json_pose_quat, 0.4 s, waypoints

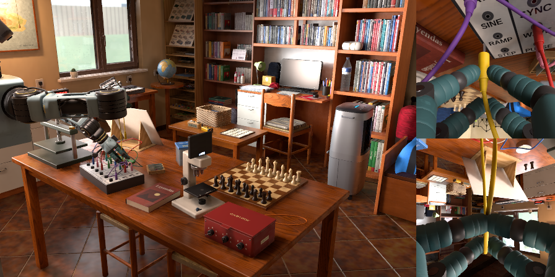R 547 -61 1169, 61 62 -50, -71 70 0, 0, tips 19 -4 109, 19 7 109, -19 7 129, -19 -7 129. L 547 -60 903, 53 -36 -77, 52 85 -4, 4, tips 19 8 131, 19 -12 131, -19 -5 130, -19 5 130. Base. Camera -434 -1495 1538, 70 64 -30, 67 -74 0
{"right": {"position": [0.547, -0.061, 1.169], "rotation": [0.462, -0.334, 0.798, 0.195], "gripper": 0.000, "thumb": [0.019, -0.004, 0.109], "index": [0.019, 0.007, 0.109], "middle": [-0.019, 0.007, 0.129], "ring": [-0.019, -0.007, 0.129]}, "left": {"position": [0.547, -0.060, 0.903], "rotation": [0.321, 0.251, 0.907, -0.109], "gripper": 0.004, "thumb": [0.019, 0.008, 0.131], "index": [0.019, -0.012, 0.131], "middle": [-0.019, -0.005, 0.130], "ring": [-0.019, 0.005, 0.130]}, "base": [0.000, 0.000, 0.000]}

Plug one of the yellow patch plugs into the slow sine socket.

{"right": {"position": [0.547, -0.061, 1.135], "rotation": [0.462, -0.334, 0.799, 0.194], "gripper": 0.001, "thumb": [0.019, 0.010, 0.097], "index": [0.019, -0.014, 0.088], "middle": [-0.019, 0.003, 0.128], "ring": [-0.019, -0.003, 0.128]}, "left": {"position": [0.545, -0.059, 0.869], "rotation": [0.323, 0.251, 0.906, -0.108], "gripper": 0.000, "thumb": [0.019, -0.006, 0.123], "index": [0.019, 0.012, 0.118], "middle": [-0.019, 0.015, 0.118], "ring": [-0.019, -0.015, 0.118]}}
